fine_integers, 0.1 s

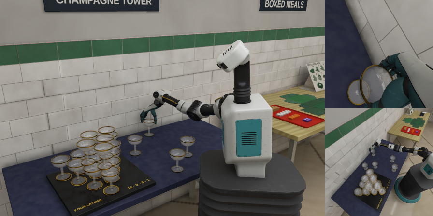R 507 -693 103, 0 0 -100, 98 -18 0, 79, tips 15 3 126, 21 97 126, 4 97 125, -12 94 122, -27 93 108. Base. Camera 234 1061 825, 10 -94 -33, -99 -10 0
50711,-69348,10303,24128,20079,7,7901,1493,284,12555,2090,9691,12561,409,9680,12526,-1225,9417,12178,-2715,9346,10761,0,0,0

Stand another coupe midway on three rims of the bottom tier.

50819,-69169,12710,24168,20028,14,6457,1698,3596,12293,2021,7469,12684,408,8665,12535,-1230,9367,12179,-2749,9523,10743,17,18,2
